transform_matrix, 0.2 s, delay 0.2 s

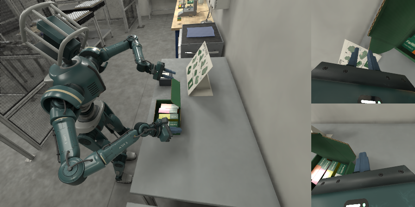R 588 -243 1051, 81 29 -50, 34 -94 0, 0. L 577 127 1142, 92 -4 -39, -39 -17 -90, 26. Base. Camera 556 -701 1701, -10 71 -69, 99 3 -11
right matrix: 0.475 0.339 0.812 0.588 0.170 -0.941 0.293 -0.243 0.863 -0.001 -0.505 1.051; gripper: 0.000
left matrix: 0.032 -0.393 0.919 0.577 -0.984 -0.171 -0.039 0.127 0.173 -0.903 -0.392 1.142; gripper: 0.026
base: 0.000 0.000 0.000

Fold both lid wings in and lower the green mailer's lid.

right matrix: 0.475 0.338 0.812 0.588 0.170 -0.941 0.292 -0.243 0.863 0.000 -0.505 1.051; gripper: 0.001
left matrix: 0.185 -0.461 0.868 0.573 -0.819 -0.560 -0.123 0.158 0.543 -0.689 -0.481 1.114; gripper: 0.000
